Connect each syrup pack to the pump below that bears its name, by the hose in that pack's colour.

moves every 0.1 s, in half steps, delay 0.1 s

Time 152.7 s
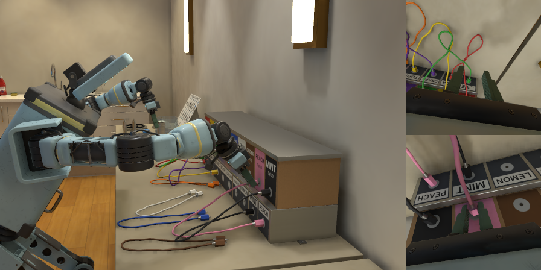C510 R543605575555582512478501597019e456562518 L443585754526596505480500598038e358560762

R534502506
R533502505
hold
hold
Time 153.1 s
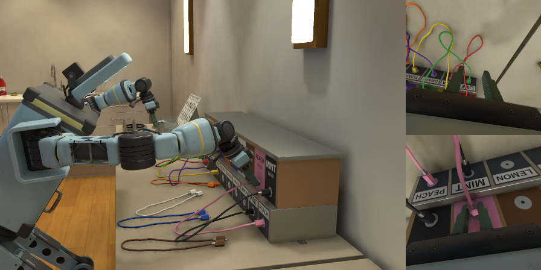C510 R545605576554583512478501598019e457562520 L443585754526596505480500598038e358560762

R529502504
R531502505
R533502505
R528502506
R513502501
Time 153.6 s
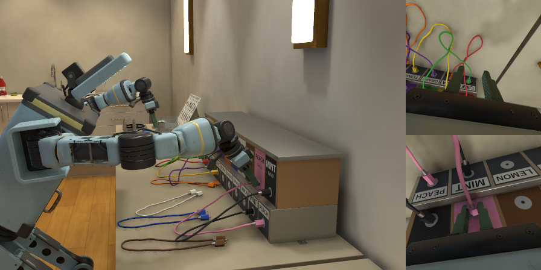C510 R545605576554584511478501598019e457562520 L443585754526596505480500598038e358560762

R496502498e488494477
R494502499
hold
hold
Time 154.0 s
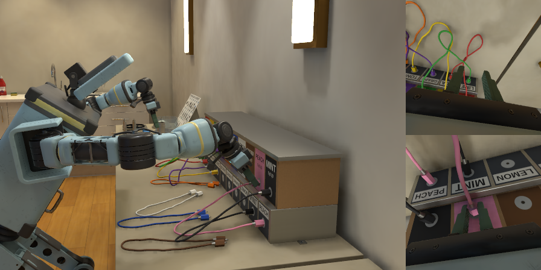C510 R545605576557582512478501598019e456561518 L444585755526597505480500598038e358560762

R496500500
R496500500499498502519
hold
R496500500500500500500
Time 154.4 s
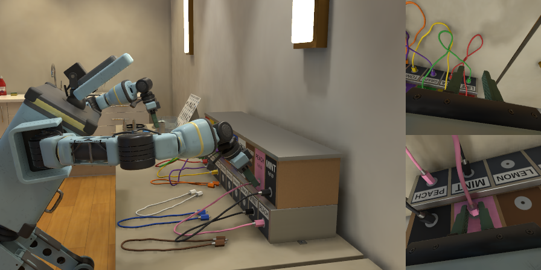C510 R544605576556582512478501597036e456561518 L444585755526597505480500598038e358560762

R498500499
hold
hold
hold
R486478498
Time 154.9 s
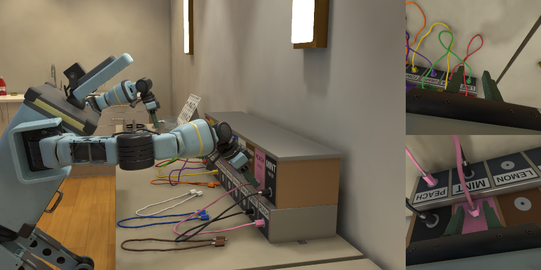C510 R544605575556582512478501598038e456561517 L444585755526597505480500598038e358560762

R470458500
R452450516500498500500
R440462539501494503500
R438486563501488503500
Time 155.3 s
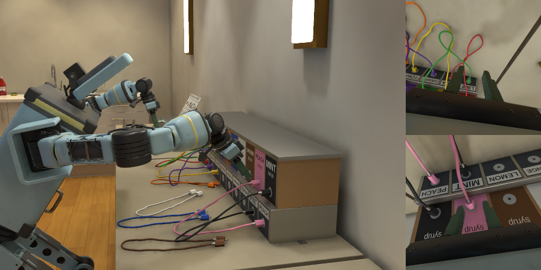C510 R536597578556582513477501597038e454558514 L444585754526597505480500598038e358560762

R445512577498480504500
R450526585498476504500
R452530586498476504500e516506529
R453534584498476504500e518502534
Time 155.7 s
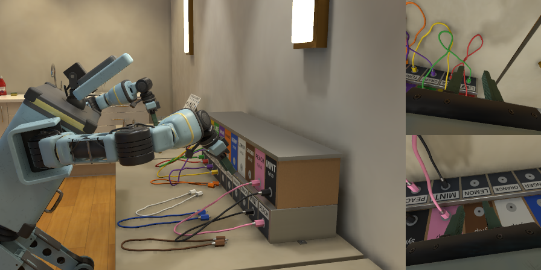C510 R524599595552583521463501593038e455558517 L444585755526597505480500598038e358560762

R454534587498476504500
R454534587498474504500
R455532585499474502500
R455532585501476503500
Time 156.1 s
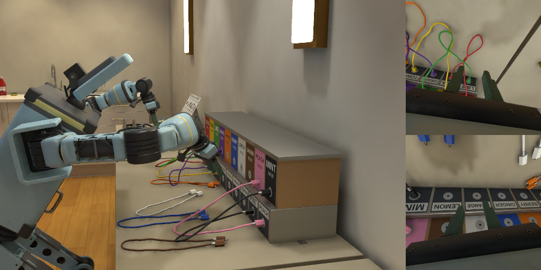C510 R513607616545585529444501583038e460560528 L444585755526597505480500598038e358561762

R453534584498476504500
R455534585498474504500
R455536585499474502500
R457542579499478502500e511516559
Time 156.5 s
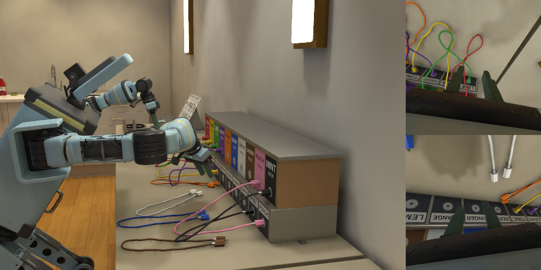C510 R504614632537586536431500572038e463563537 L444585755526597505480500598038e358561762

R461552570497480501500e509518556
R475554548499486502500
R488552523499492502500
R495530507
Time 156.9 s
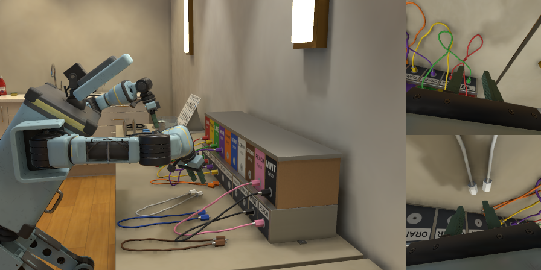C510 R497626646531587539422500562038e465569549 L444585755526597505480500598038e358561762

R497510501
hold
hold
R498510495500502500489
R495522491500504500500
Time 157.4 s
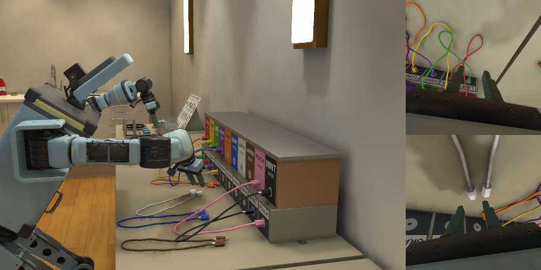C510 R496628646531587539422500562037e465570549 L444585755526597505480500598038e358561762

R495534491500504500500
R496540494498504499500
R497538497
R500528500
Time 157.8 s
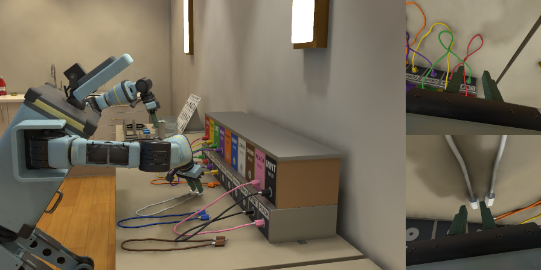C510 R495635644532587538423500564027e465573549 L444585754526597505480500598038e358561762

R506518507
R509508515
R508502512
hold
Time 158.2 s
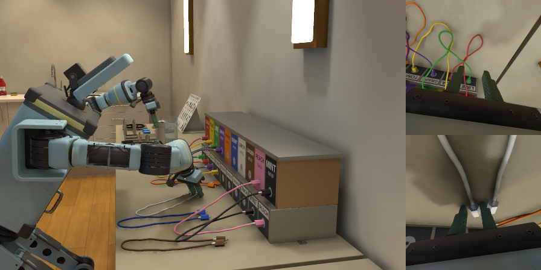C510 R497639646532587537424501565027e465576551 L444585754526597505480500598038e358561762

R502500501500500500473
R500500500
hold
hold
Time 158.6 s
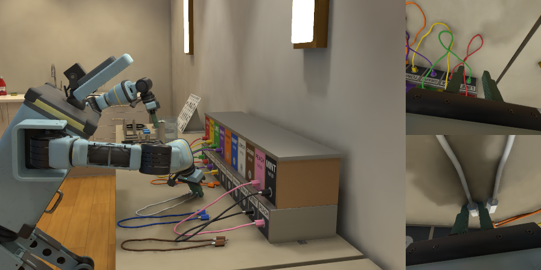C510 R497639646532587537423500564020e465576551 L444585754526597505480500598038e358561762

hold
hold
R501474498
R502448496500502500500
R508428482500510500500
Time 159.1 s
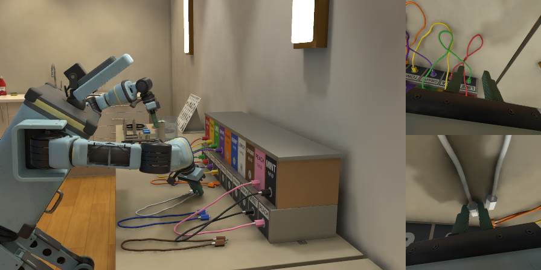C510 R497633646532587537424501565019e465573551 L444585755526597505480500598038e358561762

R515422465500516500500
R525430443500522500500
R532448425500526500500
R537462414500526500500
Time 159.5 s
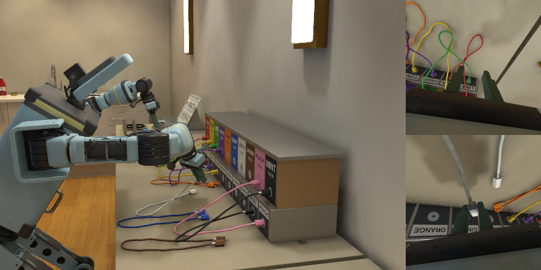C510 R501620636538587533433501575019e465566545 L444585755526597505480500598038e358561762

R538472412500526500500e487478444
R539476410500528500500
R541476409500528500500
R541480409500526500500
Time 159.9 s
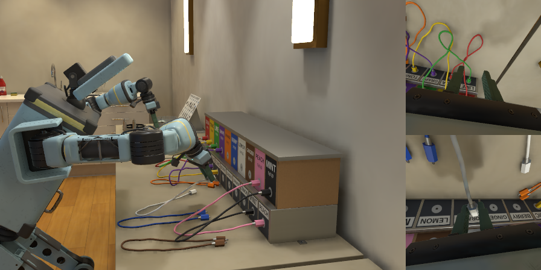C510 R511613614544587524452500588019e461561529 L444585755526597505480500598038e358560762

R540490413500526500500
R535518424500528500500
R532548440500526500500
R539570469500522500500
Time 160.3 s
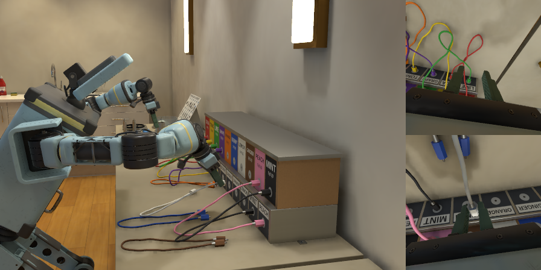C510 R518616598548587515471500596019e458564521 L444585754526597505480500598038e358561762

R551574494500518500500e513528530
R551562509498510499500
R544542510
R524520506
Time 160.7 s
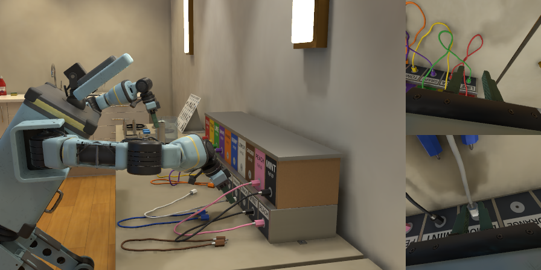C510 R529629598549587510479501598019e461569528 L444585755526597505480500598038e358560762

hold
R500498500
hold
R502500501
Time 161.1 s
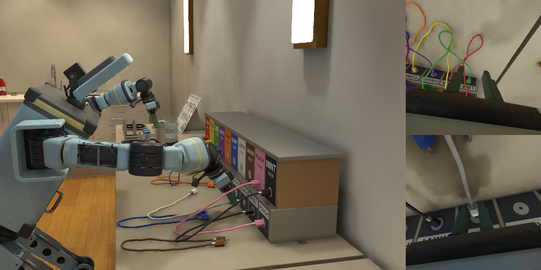C510 R530630598549587510479501598019e461570529 L444585754526597505480500598038e358560762

R506500502
R511498505501500503500
R513498506
R514500504
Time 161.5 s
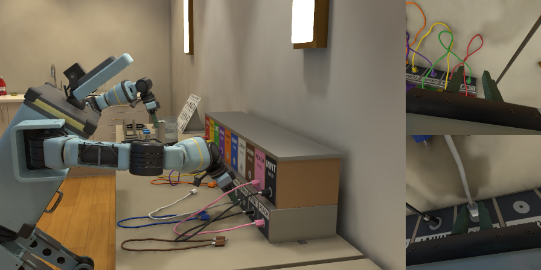C510 R532630599548587510479500598019e462570531 L444585755526597505480500598038e358560762

R518500503
R523498503
R533500505
R536502507
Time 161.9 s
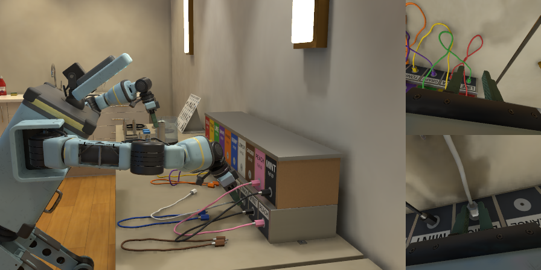C510 R533630599547588510479500598019e462570533 L443585754526596505480500598038e358560762

R534502506
hold
hold
R531502505
R534502506
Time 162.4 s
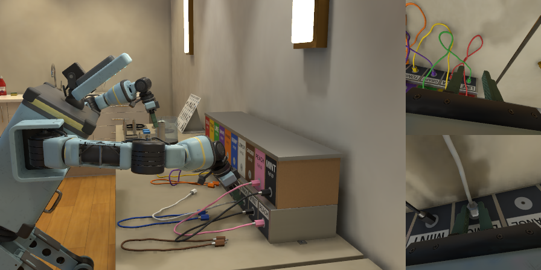C510 R534630599546588509479501598019e463570535 L443585754526596505480500598038e358560762

hold
R530502506
R514502502
R500502500
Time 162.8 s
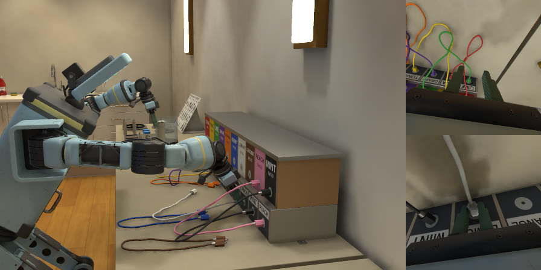C510 R534630599546588509479501598019e462570534 L443585754526596505480500598038e358560762

R496502500
hold
hold
hold
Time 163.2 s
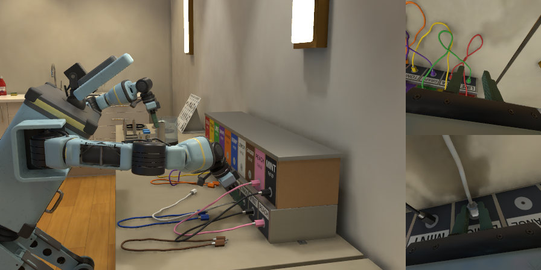C510 R534630599548587510479500598019e462570532 L444585755526597505480500598038e358560762

R496500500500500500519
hold
hold
R500500500
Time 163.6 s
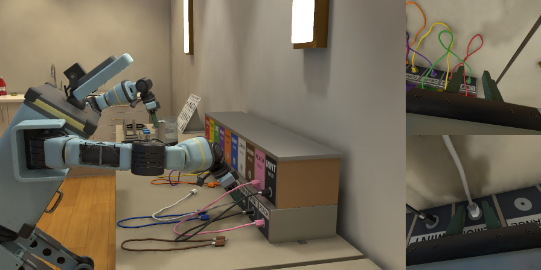C510 R534630599549587510479500598038e462570532 L444585755526597505480500598038e358560762

hold
hold
hold
R484476497
R467454501500498500500
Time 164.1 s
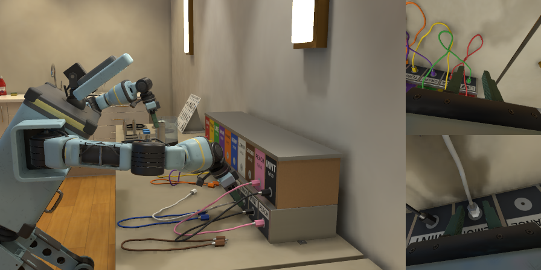C510 R533630599548587510479500598038e462569531 L444585755526597505480500598038e358560762

R448442519500494500500
R434448541500486500500
R434464563500474500500
R439486576500466500500
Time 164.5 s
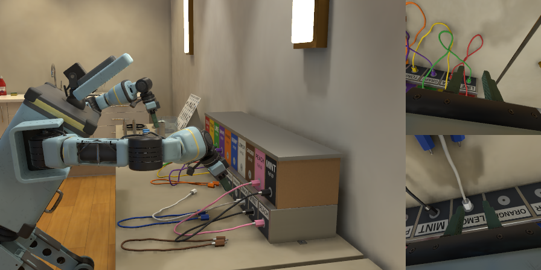C510 R522618605548587514471500596038e461564529 L444585755526597505480500598038e358560762

R445500583499462502500e509496530
R446504586499462502500e510496537
R446504586500462500500e510500542
R448504586501462498500e510504543
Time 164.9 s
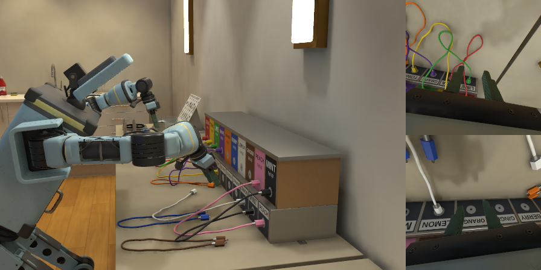C510 R511618621543587525449500586038e462563534 L444585755526597505480500598038e358561762

R448504584502462501500e509506545
R448506584502462501500
R449514583500462500500
R451524579500464500500
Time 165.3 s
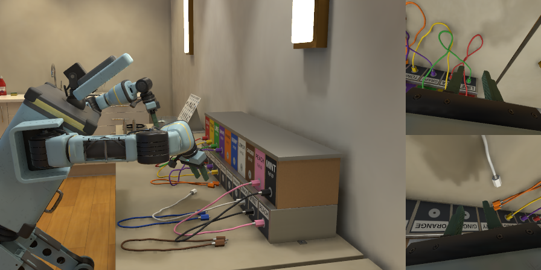C510 R498619642532587538424500565038e465565547 L444585754526597505480500598038e358560762

R465540557500474500500
R481548529502486501500
R493532510502494501500
hold
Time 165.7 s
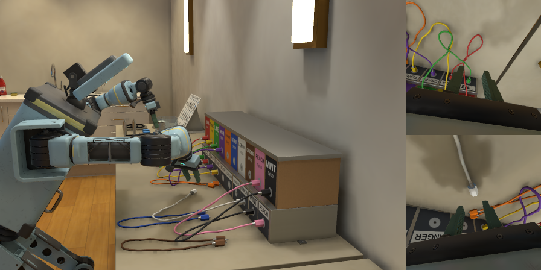C510 R491627652525587543414499551038e465571553 L444585755526597505480500598038e358560762

R500500500
hold
R500504500
R499512502500498500500
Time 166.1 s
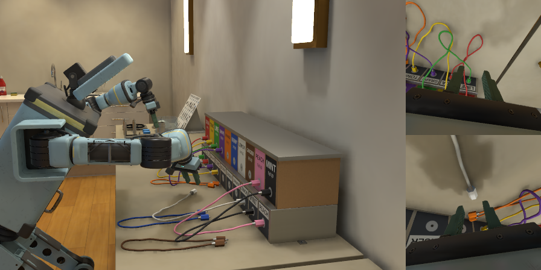C510 R491628652525587543414499551038e465571553 L444585755526597505480500598038e358560762

R499524502498494499500
R501534503498494499500
R501540503500496500500
R500538500500498500500
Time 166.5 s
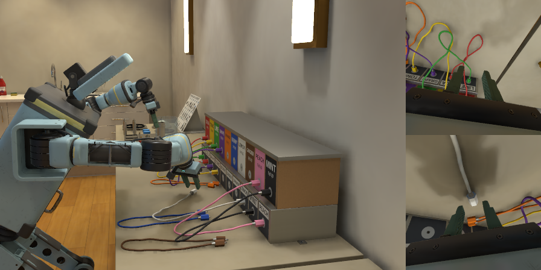C510 R491635653523587544412500547038e465575554 L444585755526597505480500598038e358560762

R500528500
R500514500
R500506500
hold
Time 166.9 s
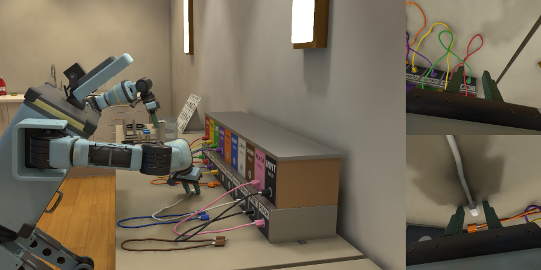C510 R491639653523587544412500547038e465577554 L444585755526597505480500598038e358560762

R500500500500500500462
hold
hold
hold
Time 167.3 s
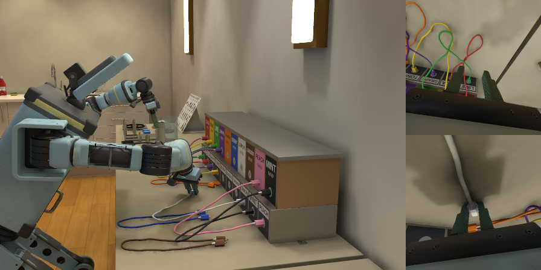C510 R491639653523587544412500547019e465577555 L444585755526597505480500598038e358560762

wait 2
R500474500
R501448498500502500500
R505430493500514500500
R513422486500524500500e502448496
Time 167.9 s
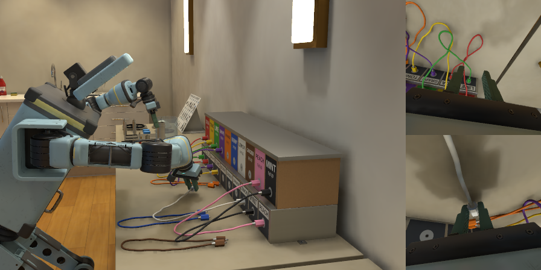C510 R491631653524587543413500549019e465572554 L444585755526597505480500598038e358560762

R520424478500530500500
R526434470500534500500
R534446462500534500500
R539452456500534500500
